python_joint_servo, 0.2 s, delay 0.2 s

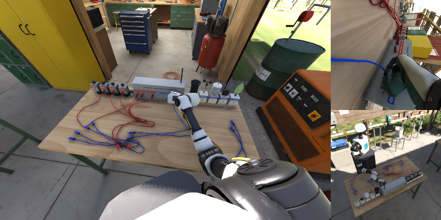R joints 19 16 93 31 -56 -78, 607 -315 56, 64 -37 -68, 50 87 0, 3, tips 18 34 106, 19 58 108, 7 45 62, -10 43 56, -22 42 50. Torso joints 395. Base. Head -22 48. Camera 70 -34 635, 61 -25 -75, -37 -93 0
arm.servo_j([0.324, 0.279, 1.631, 0.541, -0.972, -1.357])
arm.gripper.move(0.003)
arm.move_thumb(0.018, 0.034, 0.106)
arm.move_index(0.019, 0.058, 0.108)
arm.move_middle(0.007, 0.045, 0.062)
arm.move_ring(-0.010, 0.043, 0.056)
arm.move_little(-0.022, 0.042, 0.050)
torso.move(0.395)
base.move(0.000, 0.000, 0.000)
head.move(-0.383, 0.838)

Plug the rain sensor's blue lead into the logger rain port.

arm.servo_j([0.352, 0.281, 1.594, 0.547, -0.971, -1.362])
arm.gripper.move(0.000)
arm.move_thumb(0.019, 0.041, 0.102)
arm.move_index(0.020, 0.052, 0.104)
arm.move_ring(-0.010, 0.043, 0.055)
arm.move_little(-0.021, 0.041, 0.051)
